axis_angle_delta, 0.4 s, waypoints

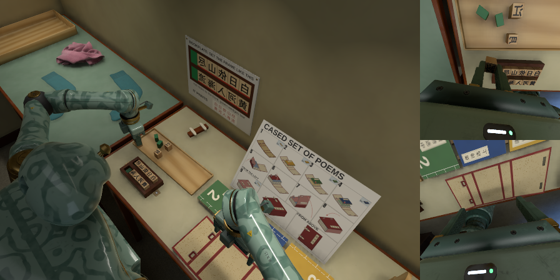R 383 -230 215, -1 0 -100, -1 -100 0, 110. L 443 342 103, 0 0 -100, -17 -98 0, 23. Base. Camera 133 -392 994, 45 46 -77, 72 -69 1

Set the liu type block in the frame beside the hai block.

right position: 0.0 0.0 0.0
left position: -5.1 -2.8 0.0; rotation: -0.01 0.00 -1.00 47.6; gripper: 1.4
base: 0.0 0.0 0.0
